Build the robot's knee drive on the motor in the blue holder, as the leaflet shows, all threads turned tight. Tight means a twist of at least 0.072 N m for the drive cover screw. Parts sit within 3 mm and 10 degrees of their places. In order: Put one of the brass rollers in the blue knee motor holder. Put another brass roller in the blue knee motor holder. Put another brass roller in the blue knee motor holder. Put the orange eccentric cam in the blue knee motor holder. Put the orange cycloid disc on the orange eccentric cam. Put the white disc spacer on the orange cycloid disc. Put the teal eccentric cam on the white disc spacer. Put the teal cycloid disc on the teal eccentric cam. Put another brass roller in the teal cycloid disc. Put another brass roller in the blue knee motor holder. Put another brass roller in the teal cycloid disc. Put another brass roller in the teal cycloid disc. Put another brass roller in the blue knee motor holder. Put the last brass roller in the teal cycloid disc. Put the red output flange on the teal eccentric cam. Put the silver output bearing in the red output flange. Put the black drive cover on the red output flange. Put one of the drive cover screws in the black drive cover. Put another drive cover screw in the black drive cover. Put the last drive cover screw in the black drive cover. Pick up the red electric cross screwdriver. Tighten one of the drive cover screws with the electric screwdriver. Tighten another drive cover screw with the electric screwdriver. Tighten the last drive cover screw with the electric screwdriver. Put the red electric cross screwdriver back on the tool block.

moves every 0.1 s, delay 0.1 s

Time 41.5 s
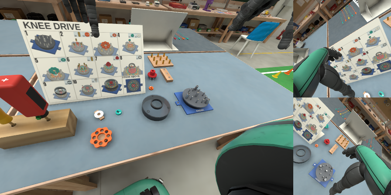C547 R566513323500600500456500590096t515488623i521606624m504606625r487607622l472604602e621529271 L466522334500600499543499410096t515512623i521394624m504394625r487393622l472396602e416506260 E474535

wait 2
L502501499500501498500
L505503499499502496500
L508505499498503494500e497501499
L513507498498504491500e496500498
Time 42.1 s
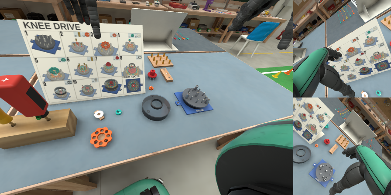C547 R566513323500600500456500590096t515488623i521606624m504606625r487607622l472604602e621529271 L469524333507600497540495409096t515512623i521394624m504394625r487393622l472396602e416507259 E474535

L516508495497504488500e494501497
L519509494496504485500e493503497
L522508493495505482500e492503496
L526507490494505478500e491507497
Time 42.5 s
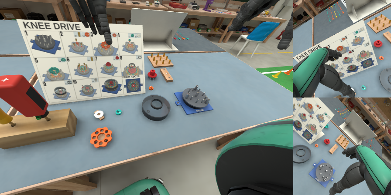C547 R566513323500600500457500590096t515488623i521606624m504606625r487607622l472604602e621529271 L477527331526596491532483407096t515512623i521394624m504394625r487393622l472396602e413507258 E474535

L528503487493504475500e489506495
L530500486492504473500e488508494
L531494485491503470500e488508494
R500499499 L531488483488501467500e487507492
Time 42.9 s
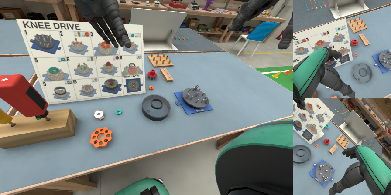C547 R566513323500600500456500590096t515488623i521606624m504606625r487607622l472604602e621529271 L494525323565572477513459410096t515512623i521394624m504394625r487393622l472396602e408510256 E474535

L528482483486498464500e486510492
L524473485484496462500e486509491
L518467488482495461500e486511491
L511462494480492459500e485510489
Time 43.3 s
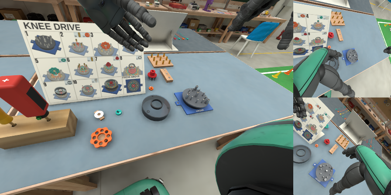C547 R566513323500600500456500590096t515488623i521606624m504606625r487607622l472604602e621529271 L504514318591528470493440421096t515512623i521394624m504394625r487393622l472396602e403514252 E474535

L501458501477489458500e485510488
L490456509474487458500e485510487
L480457516472485457500e486512488
L469461523470483457500e485511485
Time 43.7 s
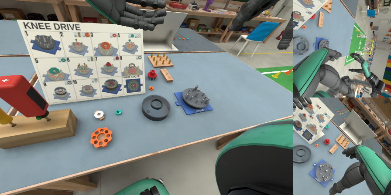C547 R566513323500600500457500590096t515488623i521606624m504606625r487607622l472604602e621529271 L499490323588453497459427445096t515512623i521394624m504394625r487393622l472396602e396518247 E474535

L458465528468482458500e486508484
L447471531467480458500e485506481
L435480531464478457500e485505479
L423489530461477455500
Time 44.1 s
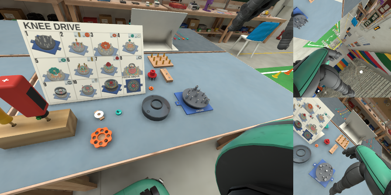C547 R566513323500600500457500590096t515488623i521606624m504606625r487607622l472604602e621529271 L477479337547424545433436461096t515512623i521394624m504394625r487393622l472396602e390520239 E474535

L413498524459477452500
L408509514459477449500e485502471
L409519502461477447500e486504470
L417530490464478447500e488502469
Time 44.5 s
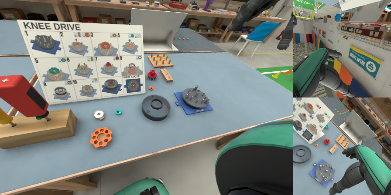C547 R566513323500600500457500590096t515488623i521606624m504606625r487607622l472604602e621529271 L431486345467468589410481460096t515512623i521394624m504394625r487393622l472396602e384520226 E474535

L427534478467478448500e490500468
L439538468468478449500e492499469
L450539462471478450500e494499471
L461535459474478452500e496499475
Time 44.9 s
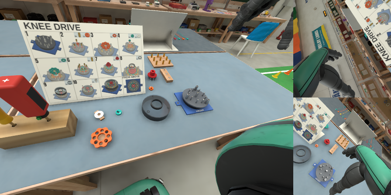C547 R566513323500600500456500590096t515488623i521606624m504606625r487607622l472604602e621529271 L407503333444535575425517436096t515512623i521394624m504394625r487393622l472396602e380521213 E474535

L470528460478478456500e497498477
L478520463482478461500e498497480
L484515467485479465500e499498485
L488510470488481469500e499498486
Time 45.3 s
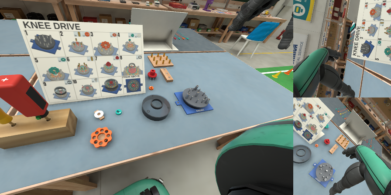C547 R566513323500600500457500590096t515488623i521606624m504606625r487607622l472604602e621529271 L397515315461582543465530411096t515512623i521394624m504394625r487393622l472396602e379520204 E474535

L491507473489483473500
L493505476490485477500
L495503480492488481500
L497502484494490484500
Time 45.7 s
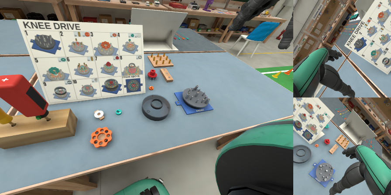C547 R566513323500600500457500590096t515488623i521606624m504606625r487607622l472604602e621529271 L395519303488597523498523403096t515512623i521394624m504394625r487393622l472396602e379520199 E474535

L498501487495491488500
L499501490496494491500
L499500494498496495500
L500500497499498498500
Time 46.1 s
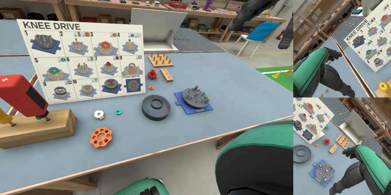C547 R566513323500600500457500590096t515488623i521606624m504606625r487607622l472604602e621529271 L395519299498598518509518402096t515512623i521394624m504394625r487393622l472396602e379520197 E474535

hold
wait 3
R500500500
R499500501500499500500
R498500501
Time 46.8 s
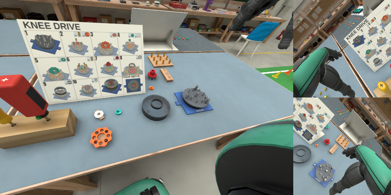C547 R565513323500600500456500590096t515488623i521606624m504606625r487607622l472604602e621529271 L395519299498598517509518402096t515512623i521394624m504394625r487393622l472396602e379520197 E474535

R498501501500499501500
R497501501500498501500e499502504
R497501501500497501500e498503505
R496500502500497501500e499503506
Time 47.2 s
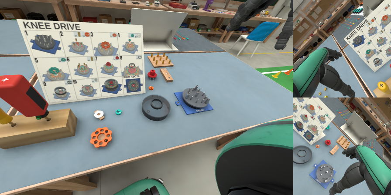C547 R564513324499600500453499588096t515488623i521606624m504606625r487607622l472604602e621530272 L395519299498598517509518402096t515512623i521394624m504394625r487393622l472396602e379520197 E474535

R495501503500497501500e498502505
R494500503500496501500e499501506
R493502502500496501500e498501506
R493500502501496501500e499501505
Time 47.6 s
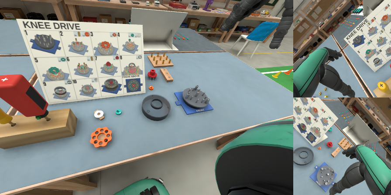C547 R561514325497600500448499586096t515488623i521606624m504606625r487607622l472604602e620531275 L395519299498598517509518402096t515512623i521394624m504394625r487393622l472396602e379520197 E474535

R492501503501495500500e498501506
R491500503501495500500e498500508 Le499497499
R491500503500495500500e498500508
R491499503501495501500e498499507
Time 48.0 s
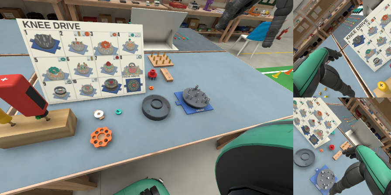C547 R557514326497600500442498581096t515488623i521606624m504606625r487607622l472604602e619531277 L395519299498598517509517402096t515512623i521394624m504394625r487393622l472396602e379520197 E474535

R490500503501495500500e497500507 Le499502501
R489498503501494499500
R489498503501494499500
R490498502502495499500 L500499500
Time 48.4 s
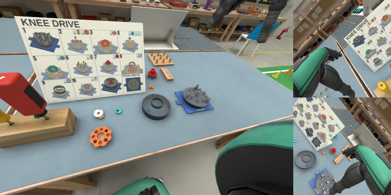C547 R554512327498600502436497577096t515488623i521606624m504606625r487607622l472604602e617528280 L395518298498598517509518402096t515512623i521394624m504394625r487393622l472396602e379519196 E474535

R491498501502495499500
R491498502502495499500
R491497502502495498500
R493497502502496498500
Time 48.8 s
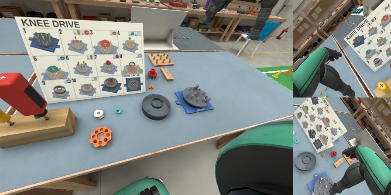C547 R550511328500600505430497572096t515488623i521606624m504606625r487607622l472604602e616526282 L395518298498598517509518402096t515512623i521394624m504394625r487393622l472396602e379519197 E474535

R494497502502496498500
R495497502502497498500e499492501
R497497502502498497500e500492500
R499497502503498497500e499495501
